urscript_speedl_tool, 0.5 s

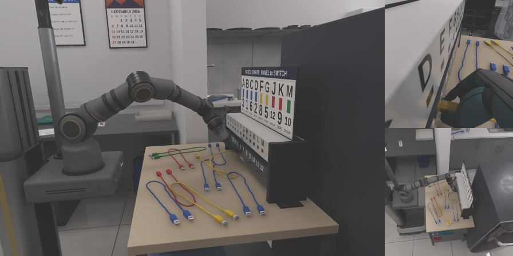R 167 326 991, 61 79 9, -6 15 -99, 2, tips 6 33 102, 12 56 106, 5 37 52. Base. Camera 394, -1 23 97, 100 3 0

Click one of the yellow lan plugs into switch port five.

speedl(in_tool([-0.027, 0.061, -0.093, 0.18, -0.36, -0.35]), a=5)
rq_move(213)
set_thumb([0.009, -0.019, 0.004])
set_index([-0.001, 0.012, -0.001])
set_middle([0.000, -0.001, 0.010])
set_base([0.001, 0.000, 0.001])
